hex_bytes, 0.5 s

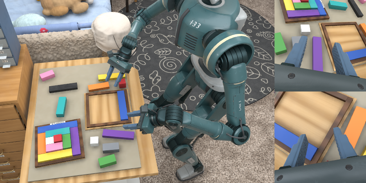R -121 1065 995, -42 77 -48, -75 0 66, 48. L -33 975 696, -81 53 27, 26 -9 96, 47. Base. Camera 1163, 0 75 66, 100 0 0

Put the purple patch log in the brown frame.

725A9A7255297F9B788FF6628B6C069035DA7B791B800800800
